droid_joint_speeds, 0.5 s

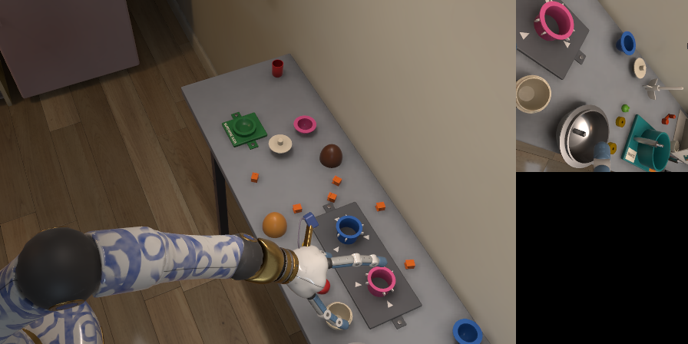R joints 21 36 29 108 47 -22 7, 702 4 188, 79 -6 -61, 23 -89 39, 142, tips 0 -79 147, 69 39 147, -69 39 147. Torso joints 542. Base. Camera 429 -417 1181, 14 57 -81, 97 -23 0

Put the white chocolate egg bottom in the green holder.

[0.09, 0.38, 0.09, -0.02, -0.43, -0.27, 0.22, 0.27, 0.000, 0.024, 0.001, -0.030, -0.019, 0.001, 0.030, -0.019, 0.001, 0.000, 0.000, 0.000, 0.000]
